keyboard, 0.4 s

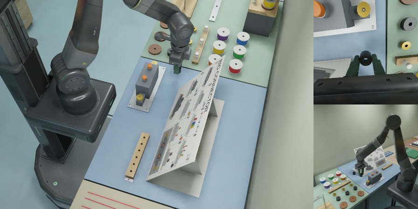R 86 1118 928, 0 100 0, 34 0 94, 30. Base. Camera 1188, 0 83 56, 100 0 0

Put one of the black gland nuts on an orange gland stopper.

> a71 r68 s12 q15 x30
